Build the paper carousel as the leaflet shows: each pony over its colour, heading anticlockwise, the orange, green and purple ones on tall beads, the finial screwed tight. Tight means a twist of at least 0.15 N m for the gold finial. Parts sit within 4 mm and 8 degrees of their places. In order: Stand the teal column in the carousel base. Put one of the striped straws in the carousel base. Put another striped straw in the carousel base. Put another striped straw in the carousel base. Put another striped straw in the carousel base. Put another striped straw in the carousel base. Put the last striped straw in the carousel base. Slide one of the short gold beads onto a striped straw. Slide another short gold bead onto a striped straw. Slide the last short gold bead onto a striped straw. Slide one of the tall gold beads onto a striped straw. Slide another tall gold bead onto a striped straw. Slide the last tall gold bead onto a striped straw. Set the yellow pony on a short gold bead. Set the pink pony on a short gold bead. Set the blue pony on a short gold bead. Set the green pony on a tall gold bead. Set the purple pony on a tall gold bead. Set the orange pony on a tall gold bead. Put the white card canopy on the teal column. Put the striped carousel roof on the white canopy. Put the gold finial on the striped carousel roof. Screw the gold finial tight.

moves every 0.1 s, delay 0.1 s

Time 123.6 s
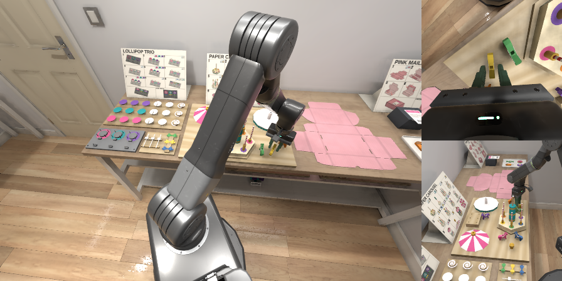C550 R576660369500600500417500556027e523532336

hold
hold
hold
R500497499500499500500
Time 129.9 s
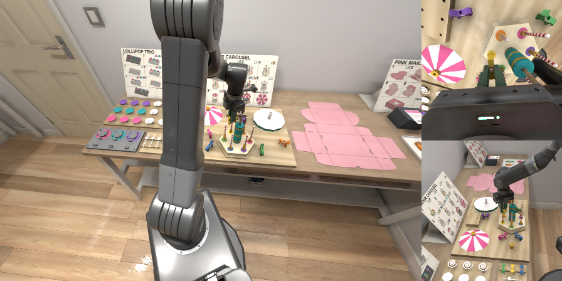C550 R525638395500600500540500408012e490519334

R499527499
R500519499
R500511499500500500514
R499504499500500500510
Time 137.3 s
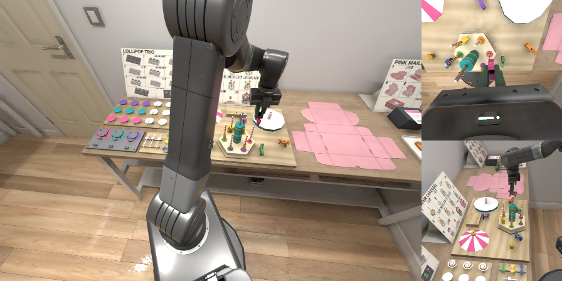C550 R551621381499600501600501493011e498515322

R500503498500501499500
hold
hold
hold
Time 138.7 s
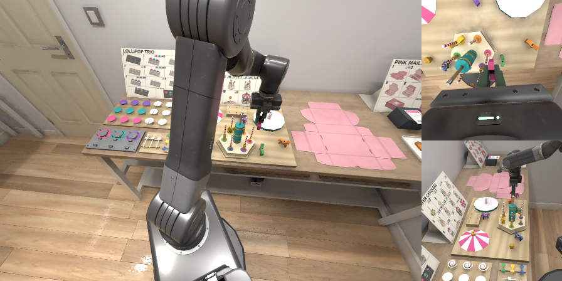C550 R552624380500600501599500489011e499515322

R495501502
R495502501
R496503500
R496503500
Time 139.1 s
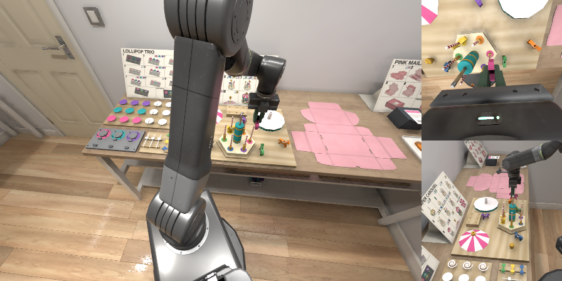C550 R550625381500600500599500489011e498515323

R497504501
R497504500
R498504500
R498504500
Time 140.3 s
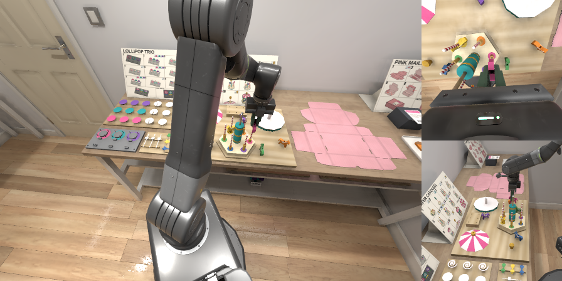C550 R548631381500600500599500489011e499516325

hold
R499509500
R499520500
R499528499500499500500
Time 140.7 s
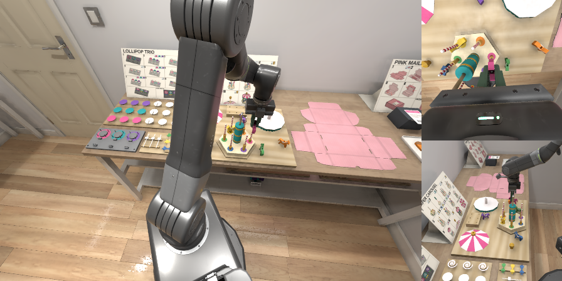C550 R549633381500600501599500489011e499517326

R499531499
R499531499
R499527499
R499518499
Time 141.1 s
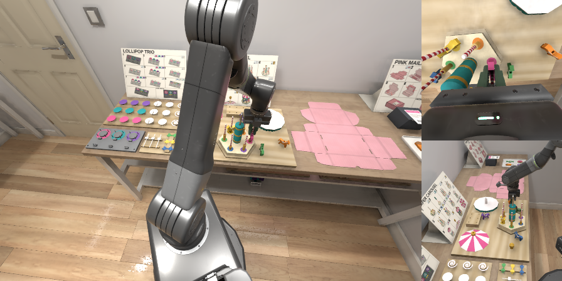C550 R548647381500600500599500490011e503521333

R499511499500500500510
hold
R499501500
hold
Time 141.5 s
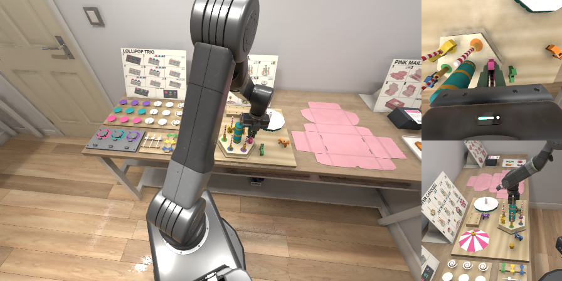C550 R548651381500600500599500490015e505524336

hold
hold
R500487499
R500473499
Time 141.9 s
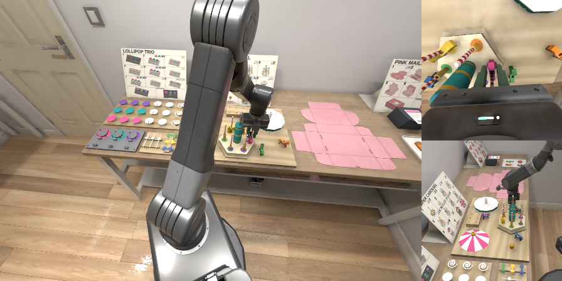C550 R548651381500600500599500490021e505524336

R499458498500499500500
R498451497500496500500
R494455490500487500500
R488464481500477500505
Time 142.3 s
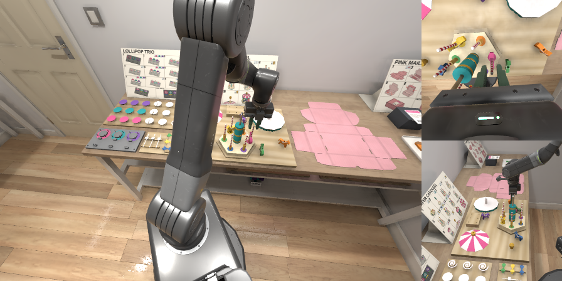C550 R548633380500600501600500495021e500518328

R481475473500469500500
R475484469500464500500
R471491472500462500500
R469494478500462500500
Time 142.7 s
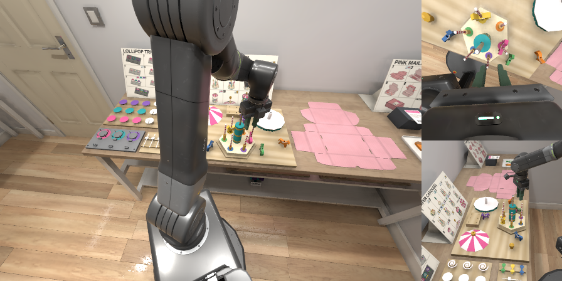C550 R539623369500600501591500541026e492511314

R467496485499462500500
R466498490499462500500
R465500495500461501500
R465502498500461501500
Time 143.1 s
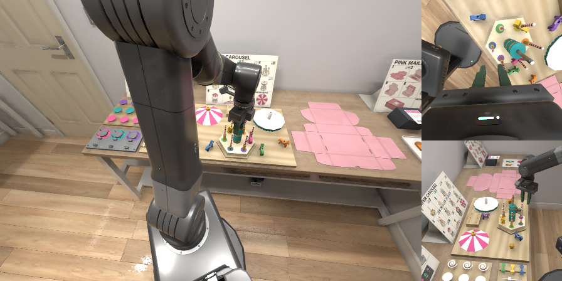C550 R525622364500600500554500584026e484507304

R466505502500462500500
R468508506500462500500
R470511512500462500500
R472515516500462500500
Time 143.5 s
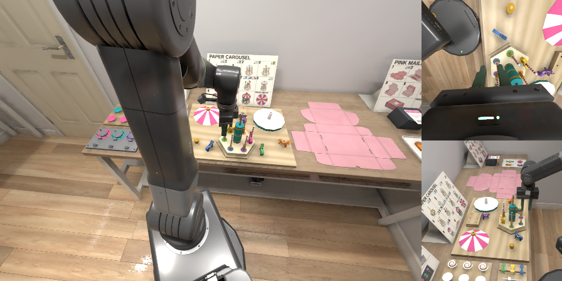C550 R511625366500600500499500600026e480507301

R475521518500462501500
R479528518500462501500
R484537515500463500500
R488542510500466500500
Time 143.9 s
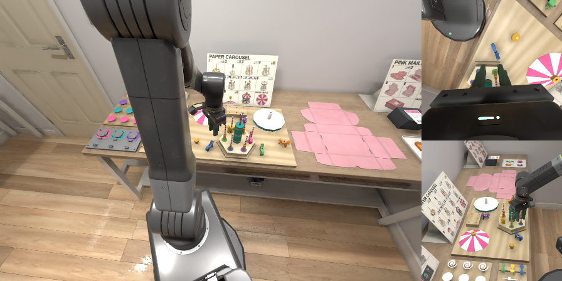C550 R501635374500600500445500583026e479509312

R493537505501477501500
R497527502501488501500
R500514500
R500504499
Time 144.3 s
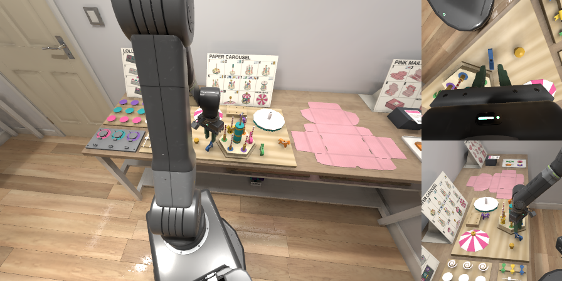C550 R499650376499600500423500563026e479514327

hold
hold
R500506499
R500514499500500499500
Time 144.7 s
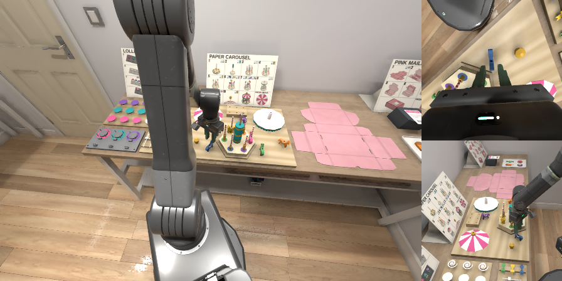C550 R499650376499600500423499563026e479515328

R499518499
R499518499
R500515499
R500510499500500500482
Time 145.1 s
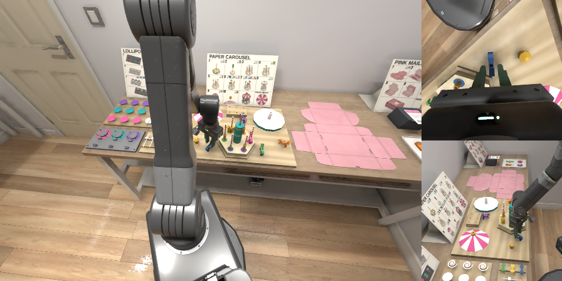C550 R499658376500600500423500563026e479518334

hold
R499501499
hold
hold
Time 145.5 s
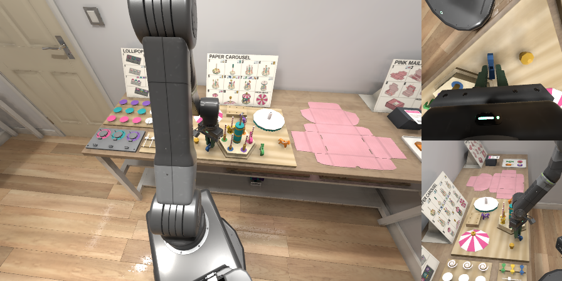C550 R499660376500600500423500563011e480519337

hold
R500497499
R500488499501502500500
R500477497501507500500
R499467490500517500500
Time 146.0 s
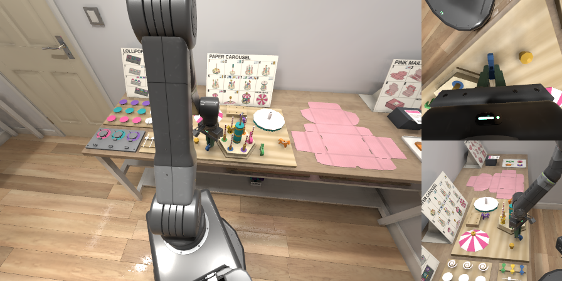C550 R499658375500600500423500564012e479518335

R499461482500526500500
R500466473500532500500
R502476467500534500500
R509485466499535501500
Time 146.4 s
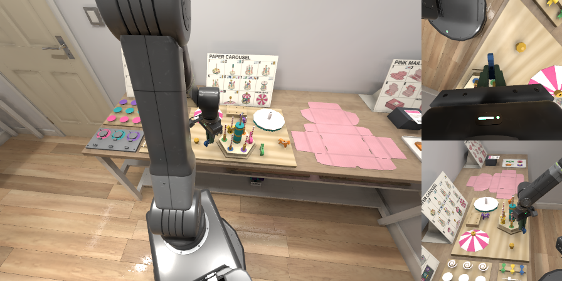C550 R499644369500600501450499587012e478511317

R518489470499535501500
R526490480500535500500
R530488490500534499500
R531480502499534499500
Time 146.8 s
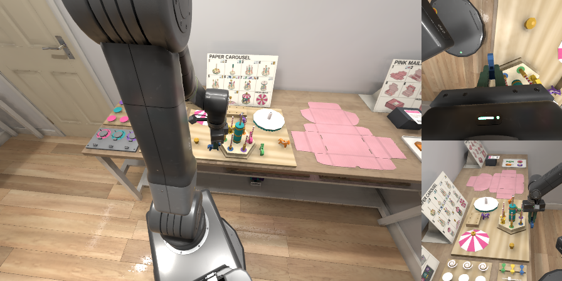C550 R505638357499600501501499600012e480507304

R529473511499534500500
R525470516500530500500
R521473517500524499500
R515484514500514499500
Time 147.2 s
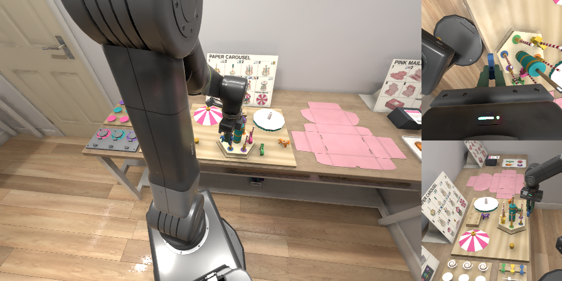C550 R518628360499600500548500588012e481507301

R509496509500506500500
R504501504
hold
hold
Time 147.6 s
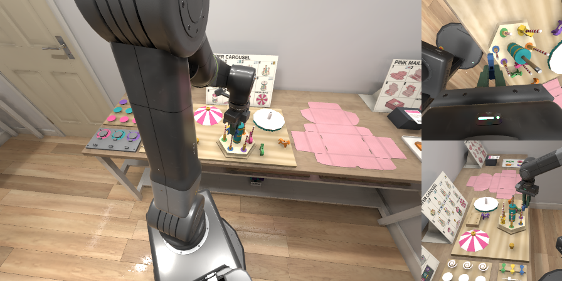C550 R523624364499600500559500580012e483507303

hold
R500499501
R500500503
R501501504
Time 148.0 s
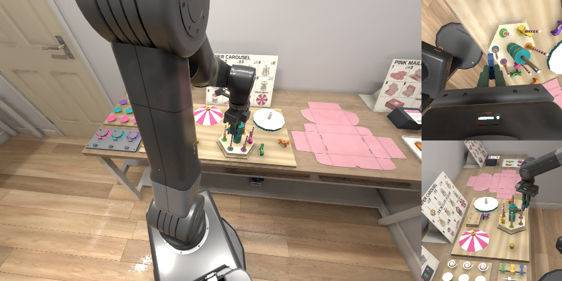C550 R523624364500600500559500581012e483507304

R501502504
R501502504
R500502504
R500503503
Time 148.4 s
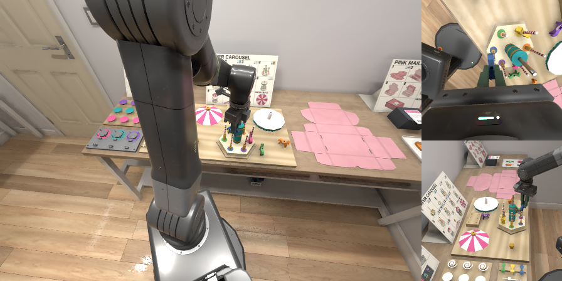C550 R524625366500600500559500581012e484508306

R501503503
R501503502
R500504502
R499505501
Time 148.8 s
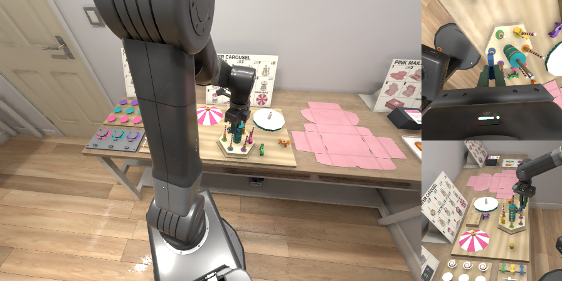C550 R524626367500600500559500581012e485508308

R499505500
R500505500
R500505500
R499504499
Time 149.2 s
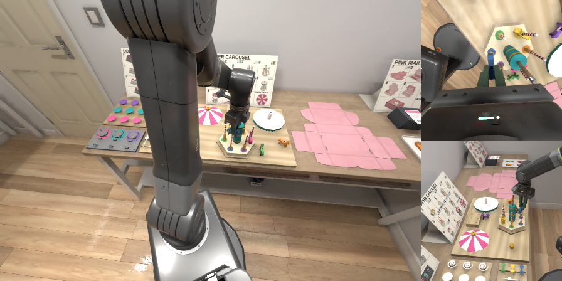C550 R524629368500600500559500581012e485509310

R499504499
R499504499
hold
hold
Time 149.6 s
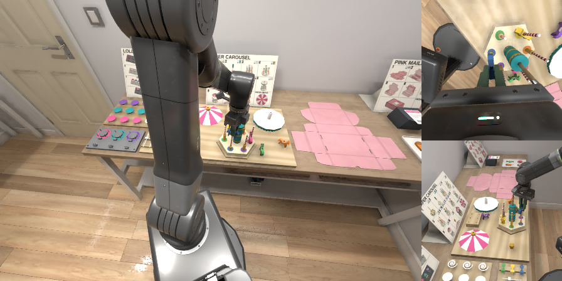C550 R524631368500600500559500581012e486509311

hold
R500509499
R500520499
R499528500
R499531500500501499500
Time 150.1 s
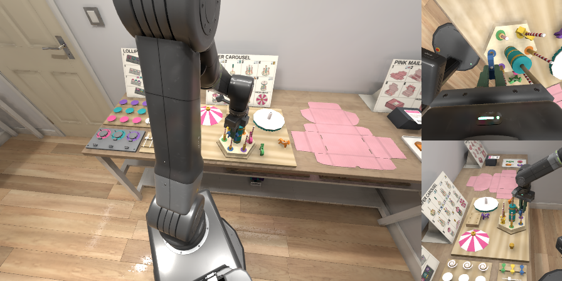C550 R524635368500600500559500581012e487510314

R499531499
R500527499500500500500
R499519499
R499511499500500500514
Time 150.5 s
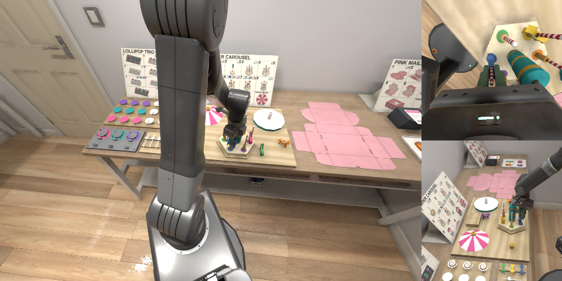C550 R524648368500600500560500580012e491514325

R499504499500500500510
hold
hold
hold
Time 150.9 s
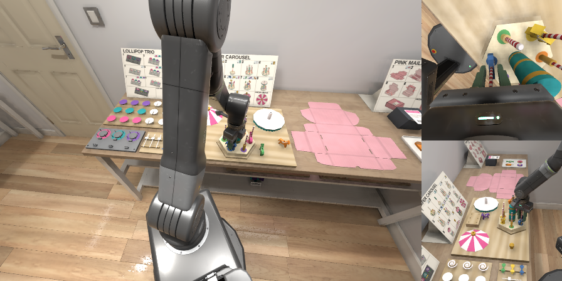C550 R524651368500600499560501580026e492516327

hold
hold
hold
R500489500
R500477499
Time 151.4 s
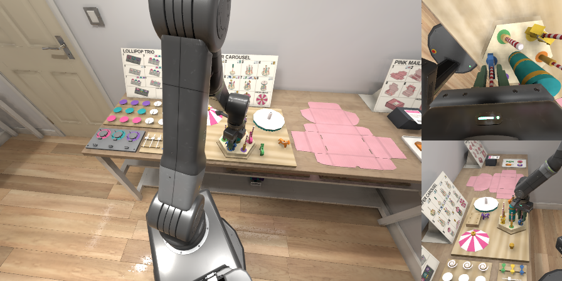C550 R524651368500600499560501580022e492516327

R502470496501503500500
R505470491501507500500
R514476480500513500500
R523483470499519500505
